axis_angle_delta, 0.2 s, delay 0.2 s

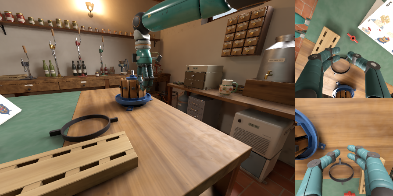R 612 -235 151, 0 -1 -100, -100 -1 0, 17, tips 0 -18 145, 12 17 146, -12 16 146. L 528 210 261, -1 6 -100, 86 50 2, 18, tips 0 18 146, 12 -17 147, -12 -17 146. Base. Head -27 17. Camera 191 -42 242, 85 -43 -30, -45 -89 0

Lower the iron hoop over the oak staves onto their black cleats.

right position: -0.1 0.0 -5.6; rotation: 0.11 0.99 0.01 1.6; gripper: 1.7; thumb: 0.0 0.1 0.0; index: 0.0 -0.1 0.0; middle: 0.0 0.0 0.0
left position: 0.2 0.1 -5.4; rotation: 0.10 1.00 0.00 1.6; gripper: 1.7; index: 0.0 0.0 0.0; middle: 0.0 0.0 0.0
base: 0.0 0.0 0.0
